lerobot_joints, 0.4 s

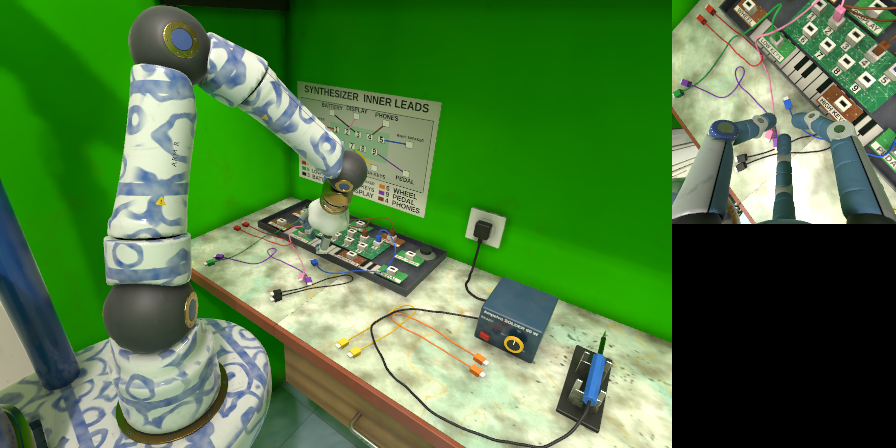R joints -48 20 -54 124 63 55 19, 465 128 980, 18 50 -85, 43 -81 -39, 21, tips 0 -19 146, 16 9 146, -16 9 147. Torso joints 524. Base. Camera -34 -445 1427, 61 63 -47, 73 -68 3
{"j1.pos": -47.6, "j2.pos": 20.4, "j3.pos": -54.1, "j4.pos": 123.6, "j5.pos": 63.4, "j6.pos": 54.8, "j7.pos": 19.2, "grip.pos": 15, "thumb_x.pos": 0.0, "thumb_y.pos": -18.5, "thumb_z.pos": 146.3, "index_x.pos": 16.0, "index_y.pos": 9.5, "index_z.pos": 146.4, "middle_x.pos": -15.9, "middle_y.pos": 9.4, "middle_z.pos": 146.6, "t1.pos": 523.5, "forward.pos": 0.0, "left.pos": 0.0, "turn_left.pos": 0.0}

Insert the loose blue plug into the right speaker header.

{"j1.pos": -37.3, "j2.pos": 26.1, "j3.pos": -50.4, "j4.pos": 127.4, "j5.pos": 78.7, "j6.pos": 64.9, "j7.pos": 26.5, "grip.pos": 15, "thumb_x.pos": 0.0, "thumb_y.pos": -18.6, "thumb_z.pos": 146.3, "index_x.pos": 16.1, "index_y.pos": 9.5, "index_z.pos": 146.3, "middle_x.pos": -15.8, "middle_y.pos": 9.6, "middle_z.pos": 146.7, "t1.pos": 523.4, "forward.pos": 0.0, "left.pos": 0.0, "turn_left.pos": 0.0}
